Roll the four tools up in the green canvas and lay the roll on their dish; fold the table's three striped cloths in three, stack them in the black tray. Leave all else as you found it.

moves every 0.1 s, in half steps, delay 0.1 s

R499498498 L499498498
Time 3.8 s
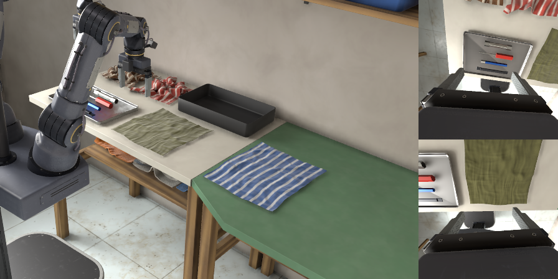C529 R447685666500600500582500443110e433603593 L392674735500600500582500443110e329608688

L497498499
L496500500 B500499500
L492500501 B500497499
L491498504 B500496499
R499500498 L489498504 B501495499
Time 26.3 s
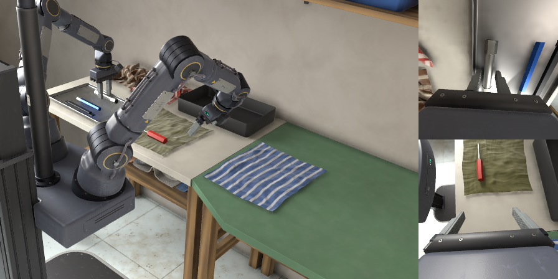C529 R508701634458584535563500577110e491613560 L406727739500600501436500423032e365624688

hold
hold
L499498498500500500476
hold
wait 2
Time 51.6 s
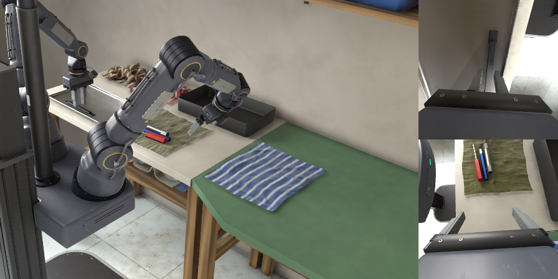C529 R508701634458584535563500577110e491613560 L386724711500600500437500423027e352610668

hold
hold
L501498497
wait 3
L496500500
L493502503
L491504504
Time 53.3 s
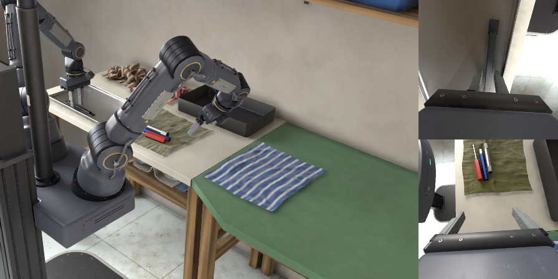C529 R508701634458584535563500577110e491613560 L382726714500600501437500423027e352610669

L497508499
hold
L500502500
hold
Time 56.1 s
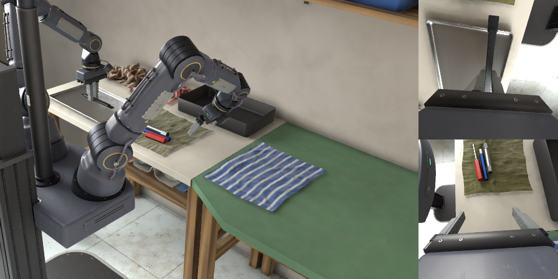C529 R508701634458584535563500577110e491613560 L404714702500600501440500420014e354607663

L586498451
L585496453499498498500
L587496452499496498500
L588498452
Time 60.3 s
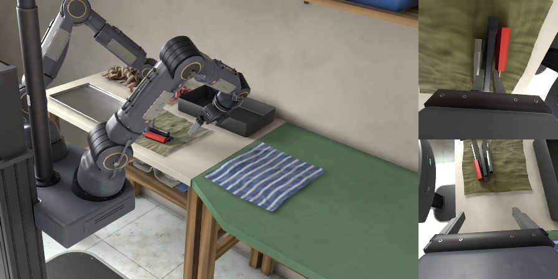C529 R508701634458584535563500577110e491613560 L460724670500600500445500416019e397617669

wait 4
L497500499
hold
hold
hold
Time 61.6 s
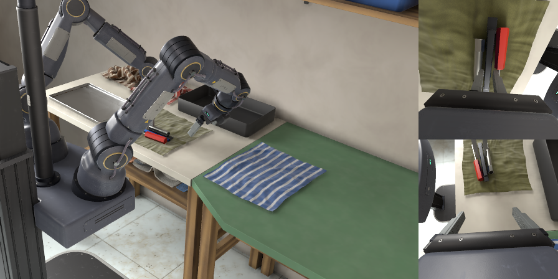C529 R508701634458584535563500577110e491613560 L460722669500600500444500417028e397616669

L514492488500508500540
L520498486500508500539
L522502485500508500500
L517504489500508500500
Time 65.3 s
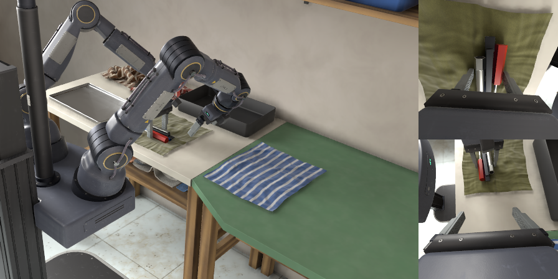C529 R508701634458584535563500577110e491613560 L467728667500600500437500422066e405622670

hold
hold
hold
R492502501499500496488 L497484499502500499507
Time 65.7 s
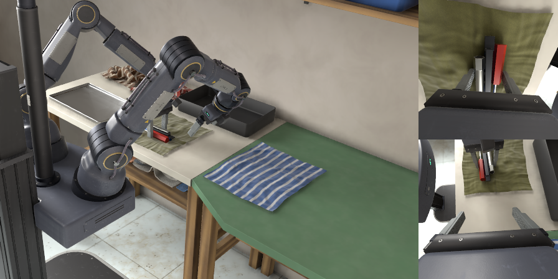C529 R508701634458584535563500577110e491613560 L467728667500600500437500422063e405622670

R486504501495500493472 L496470500502500499505
R475510503490500487500 L493458499
R467518504484500483460 L487458499500500500494
R451528502483498479460 L470470501
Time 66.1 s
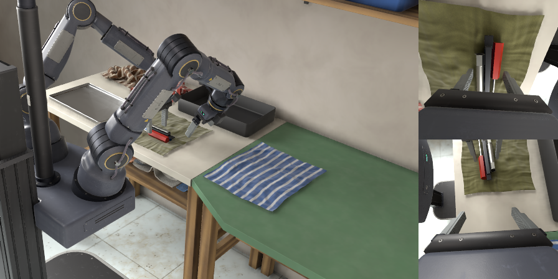C529 R505703634464588530563500577099e489611560 L467721667500600501437501422062e402619669

R436536497483500479460 L451486502500500500491
R429540494483500479500 L441494502
R427542495484500481476 L434496503500500500491
R428546499484500481500 L431500504
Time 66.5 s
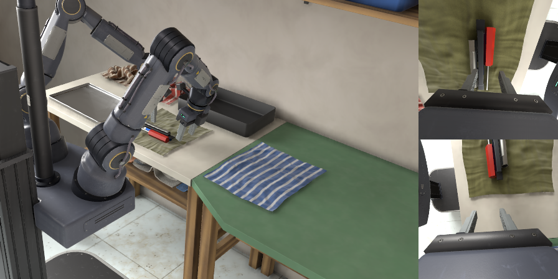C529 R492711634478596518563500578045e485609563 L457718668500600501437501422042e394615668

R432548503483500479495 L429504505498500501495
R442544510486500480500 L435514504
R449540512486500482497 L441524504500500500500
R463532510488500486500 L452530504
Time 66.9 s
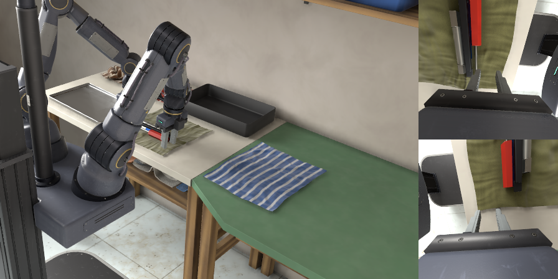C529 R479721635492599507563500578031e482608574 L443721669500600500437500422034e384611668

R473524509491500488500 L462528502500500500496
R483516507494500491500 L472522500
R489510504496500495500 L481516501
R494504502 L491508499
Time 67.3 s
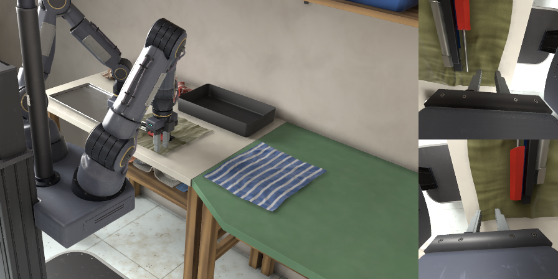C529 R474726637500600501563500578031e479609584 L436726670501600500437500423030e381611669

hold
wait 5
L500500500
hold
hold
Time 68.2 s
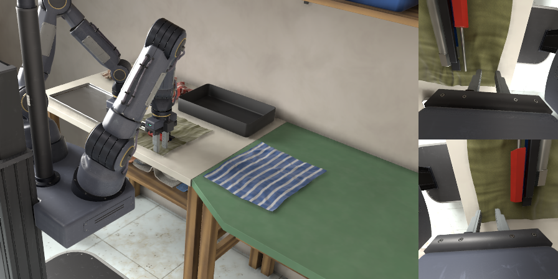C529 R473727638500600500563500578031e479609586 L435727670500600500437500423030e381611669

R497500499 L499498498
hold
R499504498 L499502498
R500510500 L500508500
R500514500 L500510500
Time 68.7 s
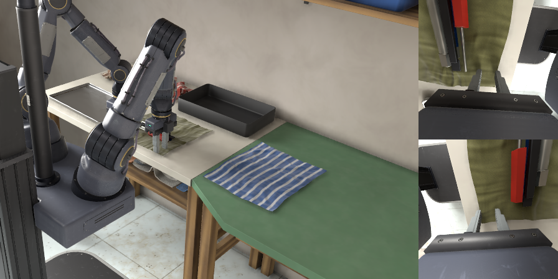C529 R473727638500600500563500578031e479609586 L435728670500600500437500423030e381611669

R500510500 L500508500
R500506500499502498497 L499506498
R500506500499502498496 L499506498
R500506500500500500509
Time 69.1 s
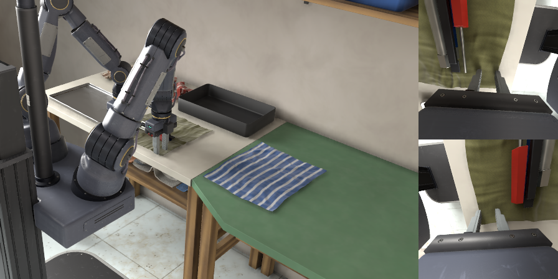C529 R473729638500600500563500577031e479610588 L435729670500600500437500422030e383612670

R499504498
R499504498500500500497 L499504498500500500496
hold
R499502498 L499502498
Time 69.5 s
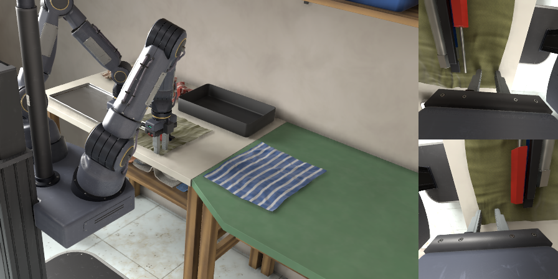C529 R473729638500600500563500578030e479610588 L435729670500600500437500422030e383612670

hold
hold
R499504498500500500505
L499504498
hold
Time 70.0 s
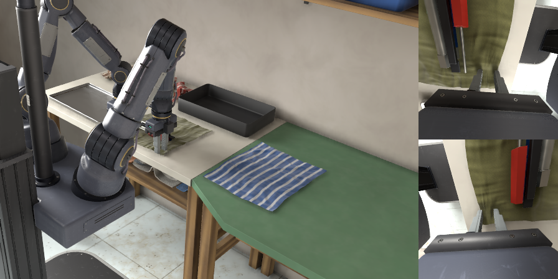C529 R473729638500600500563500578025e479610588 L435729670500600500437500422026e383612670

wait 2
R499502498500500500497 L500502500500500500496
hold
R500504500500500500492 L501504502502500499490
R501504502 L501504502502500499490
R503504501502500499490 L501504502500500500490
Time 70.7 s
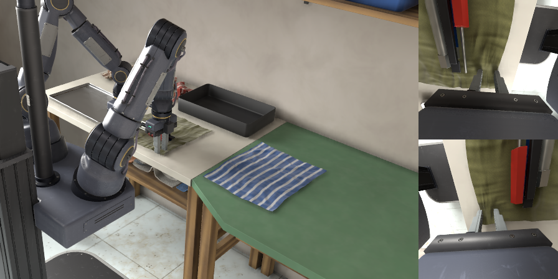C529 R473729638500600500563500578025e479610588 L436729670500600500437500422023e383612670

R503504501500500500497 L501504502
R503504501500500500495 L501504502500500500497
L501504502
R503502501500500500497 L501504502500500500497
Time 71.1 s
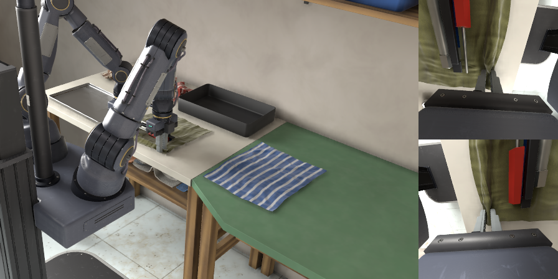C529 R474729639500600500563500578011e480610588 L436729671500600500437500423010e383612670

L501504502
R501504502 L501504502
R501504502 L501504504
R503504501
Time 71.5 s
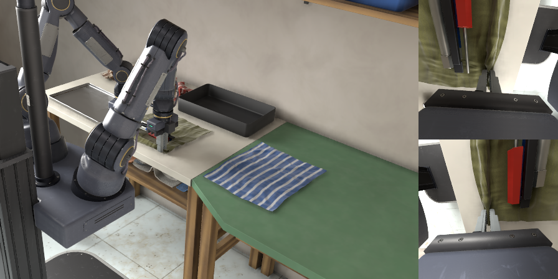C529 R474729639500600500563500578007e480611589 L436729671500600500437500423006e383612670

hold
L500502500
hold
hold
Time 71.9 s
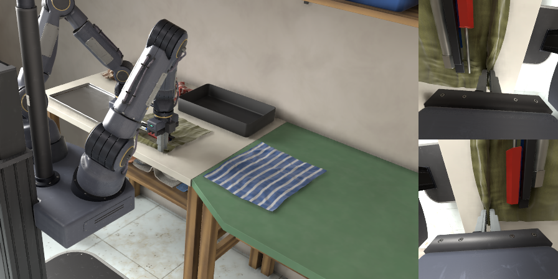C529 R475729639500600500563500578007e480611589 L437729672500600500437500422006e384613671

hold
R500498500 L497498499
R500494500498502501500 L497492499498500501500
R501486502497502503500 L500486500496500501500
R503480503495500504500 L501482502495500504500
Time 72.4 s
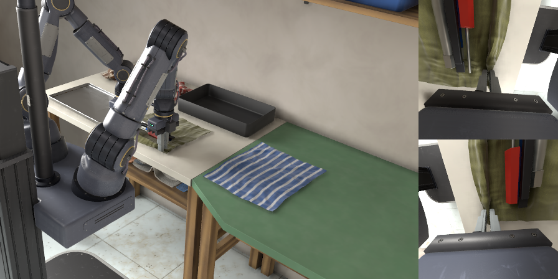C529 R475728640499600499563502577007e480611589 L437728672499600499437499423004e383612670

R504480505491500506500 L501480504492500507495
R505480507487500510500 L505480507487500512500
R506482509486500512500 L507482508486500512500
R508484510484500513500 L508484510484500513500
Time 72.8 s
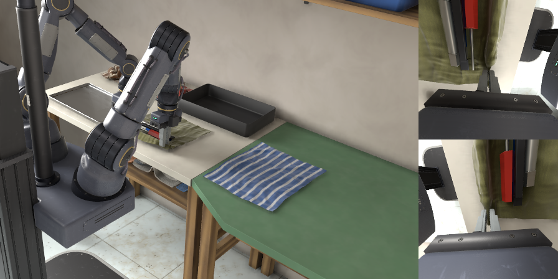C529 R476724641493599492563511577007e482611588 L438724673493599492437489423004e383613672

R508486510484500513500 L507486508484500513500
R509488512484500513500 L508488510484500513500
R512490513484500513500 L509490512484500513500
R512494513484500513500 L509492512484500513500
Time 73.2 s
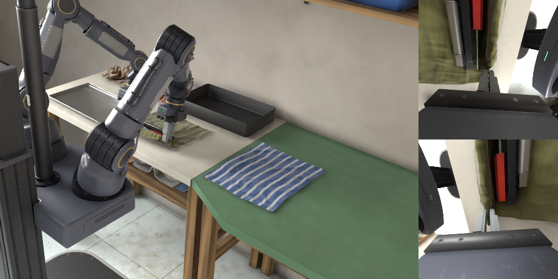C529 R478721644484597480561526575007e485615593 L440721675484597480439474425002e386617676

R510496513484500513500 L509496512484500513500
R509498512484500513500 L509498512484500513500
R508498510484502513500 L509498512484500513500
R511498511484500515500 L509498512484500513500
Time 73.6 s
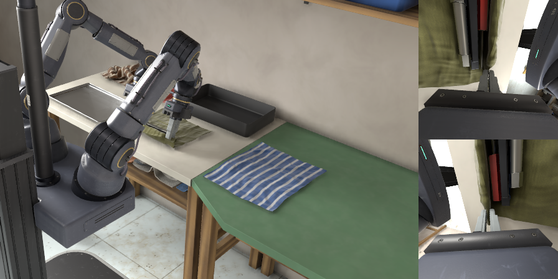C529 R481720647474591468558541571007e489621600 L442720678475591468442459429002e391623681

R509498512484500513500 L509500512484500513500
R509500512484500513500 L509500512484500513500
R509502512486500512500 L508502510486500512500
R508502510487500512500 L507502508487500512500
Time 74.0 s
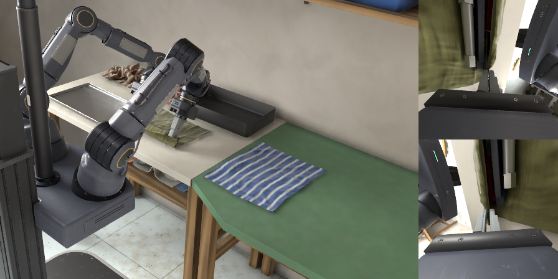C529 R483720649465584458553555565007e492629607 L444720681466584458447446435002e398631685

R506502509490500508500 L506502509488500509500
R504502505491500506500 L505502507490500508500
R503502503493500505500 L501502504493500505500
R503502501495500504500 L501502502497500503500
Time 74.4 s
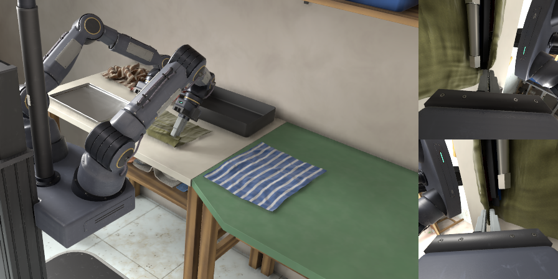C529 R484721651460578452550562560007e493636612 L446721683461578451451437440002e403638687

L500500500499500503500
R499500498
hold
hold
R501498502498500501500 L501498502
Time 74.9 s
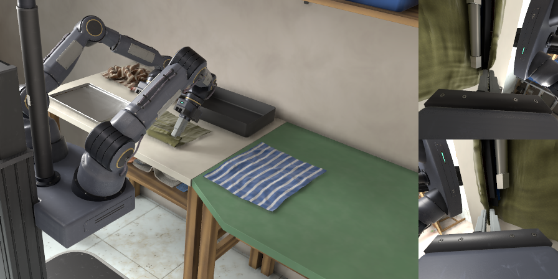C529 R485721651459577451549564559007e494638613 L446721683460577451452436440002e404640688

R503498503 L501498504498500501500
R504498505498500501500 L504498505496500501500
R505496507496500501500 L505498507495500504500
R506496509495500504500 L506498509
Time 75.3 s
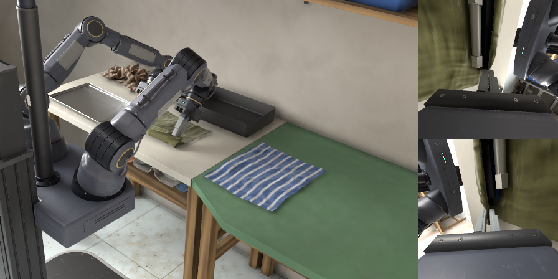C529 R485721652459576450548565559007e494639614 L447721684459576450452435441002e405641688

R507498508495498504500 L506498509497500503500
R507498508497498503500 L507498508495500504500
R508498510496500501500 L507500508
R508500510496500501500 L507500508496502501500
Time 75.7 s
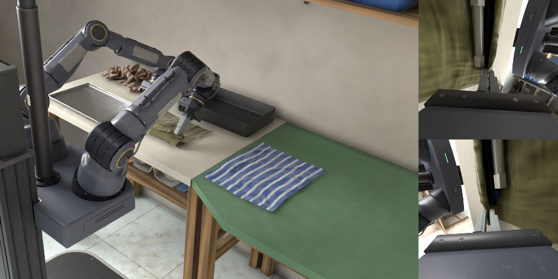C529 R487721654457573447546568557007e494643617 L448721686457573447454432443002e408645689

R505500507496500501500 L506500509496502501500
R504500505 L505500507
R504500505499500503500 L502500506499500503500
L501498504
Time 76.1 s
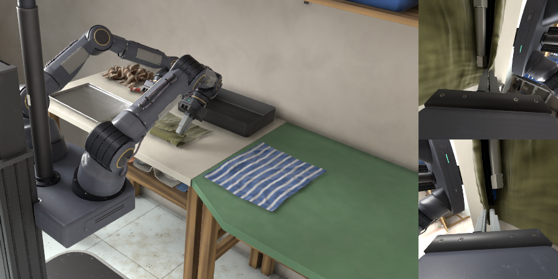C529 R488721656456572445545570555007e494646619 L450721688456572446454430445002e410648689

R501500502
hold
hold
R499498498
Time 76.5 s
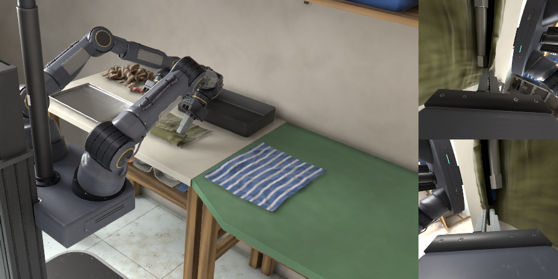C529 R489721657456571445545571555007e494648620 L450721688455571446455430445002e411649689

hold
R499498498500500500507 L499500498500498500512
hold
R499498496500502500509 L499498498498498501514
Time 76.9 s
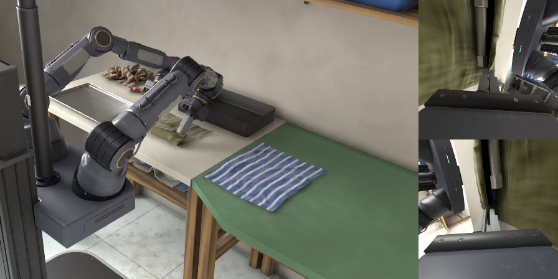C529 R489721657456571445545571555007e494648620 L450721688455571445455430445002e411649689

hold
R499496498 L499496498500500500500
R500496500 L500496500
R501496502 L501496502
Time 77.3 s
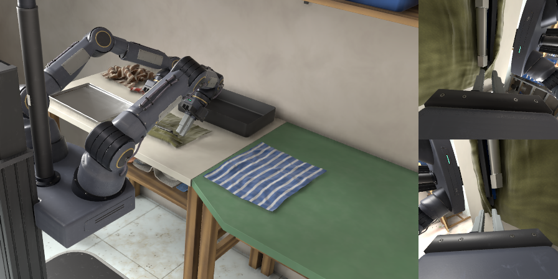C529 R489721657455571445545571554016e494647620 L451721688456570445456429445016e411650689

R504498505 L504496505
R507496508 L506496509
R509496512 L509496512502500499500
R510494513503500497500 L512494514503500497503
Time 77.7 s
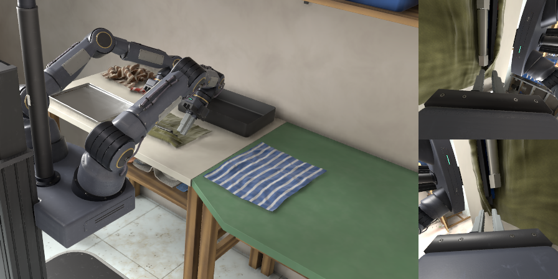C529 R490720658455571446545571555016e494649621 L452720690455570445456429445016e412651689

R513492516506500493500 L513492516507500495500
R516488517510500492506 L514490518510500492506
R514488518514500488500 L514488518514500488500
R513486516518500486500 L513486516516500487500
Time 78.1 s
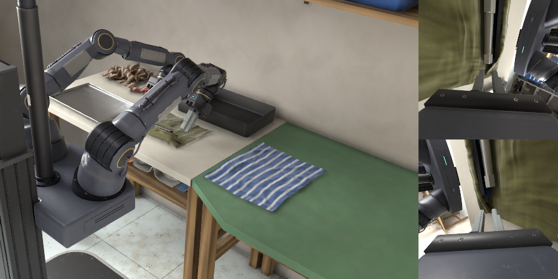C529 R493719662458574448547567557016e493649622 L455719694458574448453433442022e413651688

R509486512513498488500 L509486512514500488500
R507490506508500493500 L507490506510500492500
R503496503505500496500 L503494503505500496500
hold
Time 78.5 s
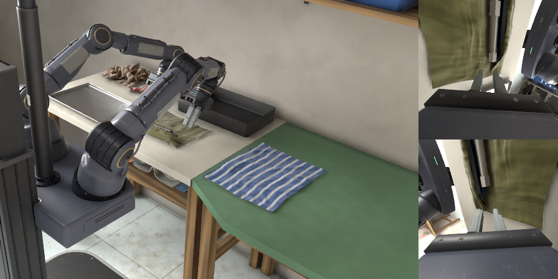C529 R495716665464582455552557563022e492645620 L457717697465582456448443436022e411646687

hold
hold
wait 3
R491494495505500496497 L494496491505500496497
R483492490510500492492 L491492482510500492492
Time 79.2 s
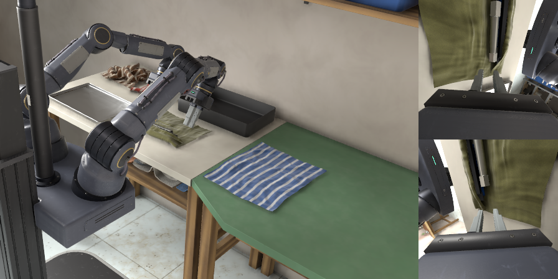C529 R496716665465583456553556564022e492644619 L457716697465583456448444436022e411646687

R473488485514500488500 L484486472514500488500
R467490483520500486487 L485488467520500486487
R460492480523500482500 L483494462523500482500
R457498478527500481500 L483498457527502481500
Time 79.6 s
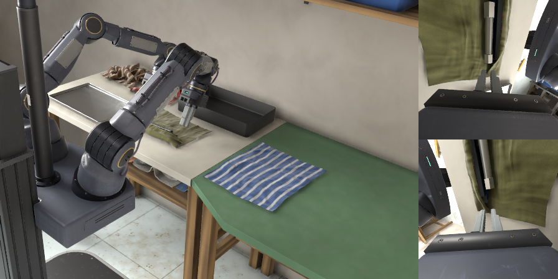C529 R491715663472589465557545569008e491633612 L455715692472589465444455431008e403635685

R453504480526500479500 L484504455526500479500
R454508482526500479491 L487508456526500479492
R460512486525500481500 L489512461524500480500
R468512489521500483500 L494512468521500483500
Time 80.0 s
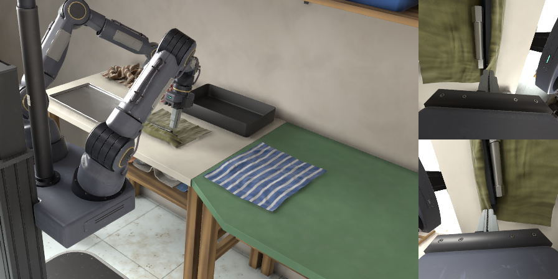C529 R481716659486597483562522575000e485619601 L452716683486597483438478424000e393621677

R475514493519500484500 L495516476517500484500
R480516493516500487500 L497516482514500488500
R487514494512500491500 L497514488512500491500
R492510497507500495500 L499510492509500494500
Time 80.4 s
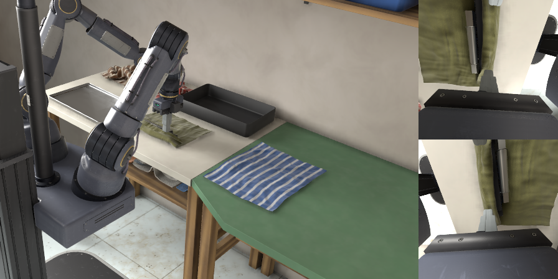C529 R476719657497600497563504577000e480614596 L451719678497600496437495423000e389615672

L499504496505500496500
R497500499502500499500
hold
hold
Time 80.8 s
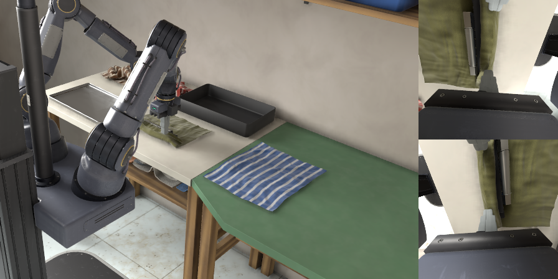C529 R475720657500600500563500577000e479613595 L451721677500600500437500422000e388614671

R499500498
R499502498 L500502500
R499504498 L500504500
R499504498 L500504500
R499504498 L499502498
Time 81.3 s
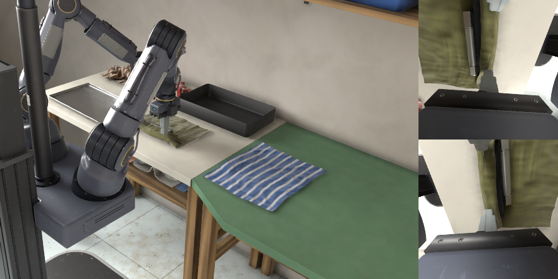C529 R475721657500600500563500577000e479613596 L451721677500600500437500423000e389614671

L497502499
R499504498 L497504499
R499504498 L500504500
R499504498 L500504500
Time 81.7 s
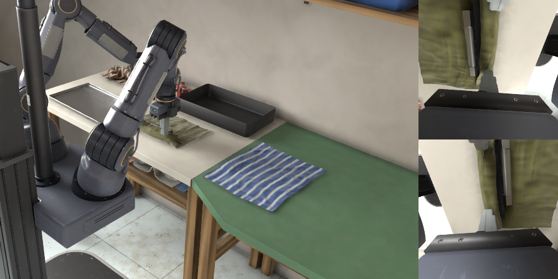C529 R475722657500600500563500577000e479613596 L451722677500600500437500423000e389615671

R500502500 L500504500
R499504498
L499502498
R499498498 L499498498
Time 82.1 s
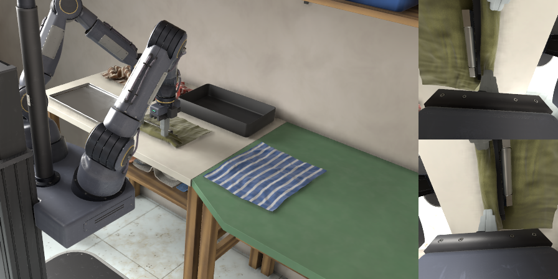C529 R475723657500600500563500577000e479614597 L451723677500600500437500423000e390615671

hold
hold
hold
hold
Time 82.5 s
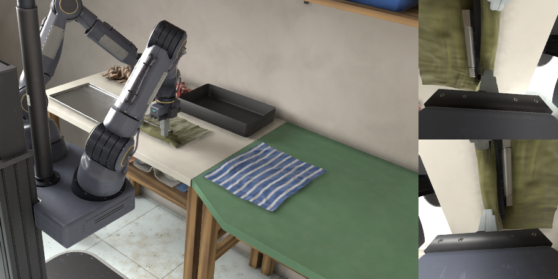C529 R475723657500600500563500577000e479614596 L451723677500600500437500423000e390615671

hold
hold
R501500504499498498500 L501500502
R505500507 L505500507
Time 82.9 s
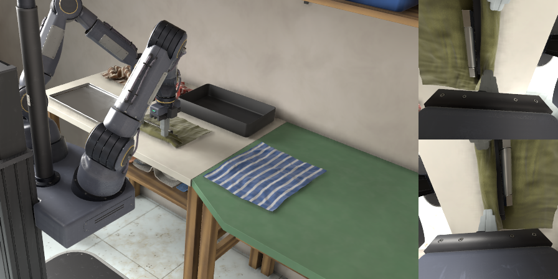C529 R475723657500600500563500577000e479614597 L451723677500600500437500423000e390615671

R508500510 L508500510
R511500511 L511500511
R512500514 L512500514
R513500516 L511498517
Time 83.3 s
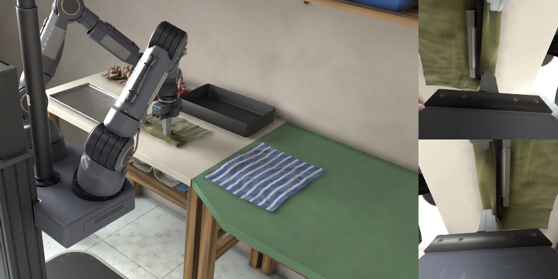C529 R477723659500600500563500578000e480615598 L453723679500600500437500423000e391616672

R513500516 L513498516
R513500516 L513500516
R514498518 L513500516
R514500518 L514498518
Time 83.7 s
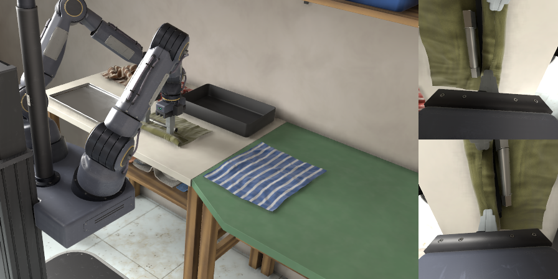C529 R480723663500600500563500578000e481617600 L456723683500600500437500423000e393618674

R514500518 L516498517
R513498516 L515498516500500500500
R513498516 L513498516
R514498518 L513498516
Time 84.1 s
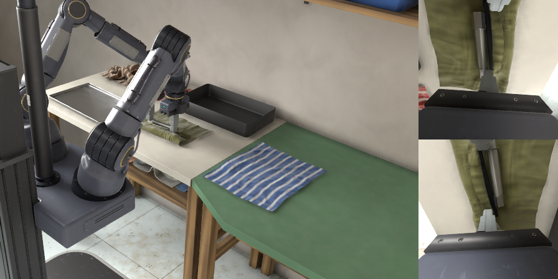C529 R483723667500600500563500578000e482619603 L459723687500600500437500423000e395620675

R514500518 L514500518
R515500516 L513500516
R512498514 L512498514
R510498513 L512498513
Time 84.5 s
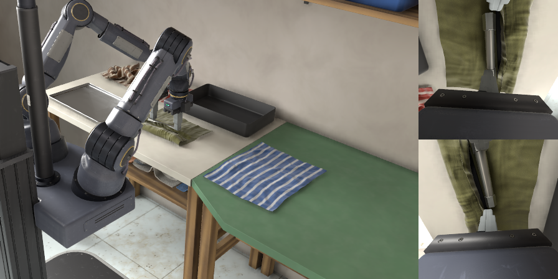C529 R487723671500600500563500578000e483621605 L462723691500600500437500423000e397622677

R509498512 L509498512
R507498508 L506498510
R504498505
hold
